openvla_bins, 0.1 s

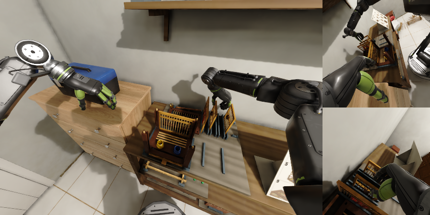R 343 -22 652, 3 62 78, 98 15 -16, 26, tips 14 26 124, 21 67 126, 4 68 125, -13 68 121, -27 70 109. L -256 -2 437, 0 75 67, -100 5 -7, 96, tips 15 12 123, 21 -106 124, 4 -106 125, -13 -107 122, -28 -104 102. Base. Camera 1425, 0 -74 -67

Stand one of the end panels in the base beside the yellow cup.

128 130 130 128 128 128 70 128 128 128 128 128 128 128 128 128 128 128 128 128 128 128 128 128 128 128 128 128 255 128 128 128 128 128 128 128 128 128 128 128 128 128 128 128 128 128 128
